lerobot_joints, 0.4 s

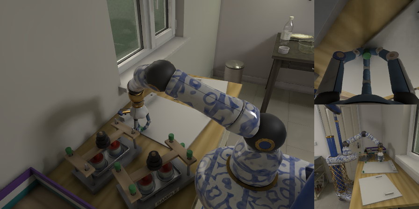R joints -9 62 -39 81 43 53 42, 591 -134 28, -1 0 -100, 12 -99 0, 18, tips 0 -17 146, 15 8 146, -14 8 146. Torso joints 592. Base. Camera 106 519 744, 41 -71 -58, -88 -47 -5
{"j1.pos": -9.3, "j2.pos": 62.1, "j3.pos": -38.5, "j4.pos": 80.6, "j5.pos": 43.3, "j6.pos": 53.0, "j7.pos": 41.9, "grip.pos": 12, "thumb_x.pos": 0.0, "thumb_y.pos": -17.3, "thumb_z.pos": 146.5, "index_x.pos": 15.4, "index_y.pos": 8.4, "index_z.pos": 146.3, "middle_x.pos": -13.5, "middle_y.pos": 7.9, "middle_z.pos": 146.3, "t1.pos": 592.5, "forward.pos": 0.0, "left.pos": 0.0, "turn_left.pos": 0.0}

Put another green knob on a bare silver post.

{"j1.pos": -10.7, "j2.pos": 60.0, "j3.pos": -40.6, "j4.pos": 81.0, "j5.pos": 42.9, "j6.pos": 55.4, "j7.pos": 42.3, "grip.pos": 1, "thumb_x.pos": 0.0, "thumb_y.pos": -9.7, "thumb_z.pos": 142.9, "index_x.pos": 6.0, "index_y.pos": 3.3, "index_z.pos": 142.0, "middle_x.pos": -5.2, "middle_y.pos": 2.7, "middle_z.pos": 142.1, "t1.pos": 591.2, "forward.pos": 0.0, "left.pos": 0.1, "turn_left.pos": 0.0}
